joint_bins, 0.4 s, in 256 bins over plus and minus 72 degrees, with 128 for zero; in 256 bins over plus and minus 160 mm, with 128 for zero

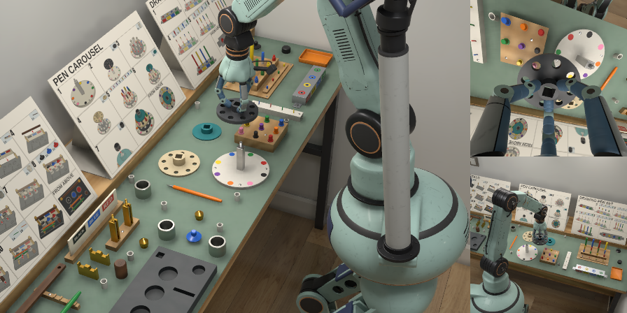R joints 29 12 116 6 44 -100, 351 -202 156, 0 0 -100, 41 91 0, 28, tips 0 -22 146, 19 12 146, -18 11 146. Torso joints 248. Base. Camera -34 1311 1187, 20 -77 -61, -97 -25 0

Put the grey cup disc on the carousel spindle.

113 117 146 125 120 144 25 128 128 128 128 128 128 128 128 128 128 128 128 128
